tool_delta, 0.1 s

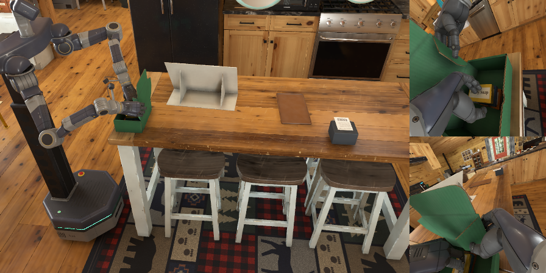R -369 1013 1540, 10 57 81, 99 -1 -12, 29, tips 14 22 124, 21 66 125, 4 66 125, -12 65 122, -28 71 109. L -436 1100 1640, -1 100 2, -54 -3 84, 41, tips 15 -19 124, 24 -75 126, 6 -75 126, -10 -40 66, -21 -39 59. Base. Camera 1170, -1 62 78, 100 2 0

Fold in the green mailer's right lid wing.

R502505505500500500498t501498500i500495500m500495500r500494500l500495500 L500503509497500500503t500500500i501495501m500499500r500500500l500500500 B500500500
